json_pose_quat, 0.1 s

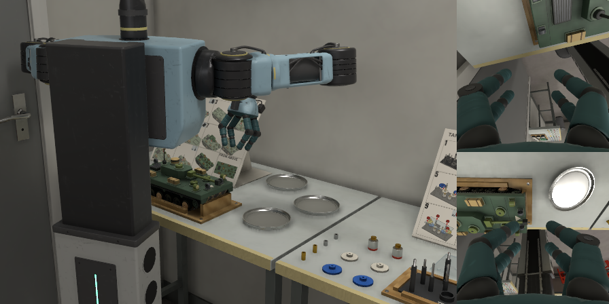R 354 -139 980, -30 10 -95, -32 -95 0, 36, tips 18 -26 131, 19 26 131, -19 27 131, -19 -27 131. L 354 220 980, -25 18 -95, -58 -82 0, 59, tips 18 37 131, 19 -38 131, -19 -37 131, -19 38 131. Base. Camera -1106 -678 1449, 89 34 -30, 36 -93 0
{"right": {"position": [0.354, -0.139, 0.980], "rotation": [0.026, -0.974, 0.160, 0.159], "gripper": 0.036, "thumb": [0.018, -0.026, 0.131], "index": [0.019, 0.026, 0.131], "middle": [-0.019, 0.027, 0.131], "ring": [-0.019, -0.027, 0.131]}, "left": {"position": [0.354, 0.220, 0.980], "rotation": [0.047, -0.941, 0.299, 0.149], "gripper": 0.059, "thumb": [0.018, 0.037, 0.131], "index": [0.019, -0.038, 0.131], "middle": [-0.019, -0.037, 0.131], "ring": [-0.019, 0.038, 0.131]}, "base": [0.000, 0.000, 0.000]}

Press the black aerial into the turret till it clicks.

{"done": true}
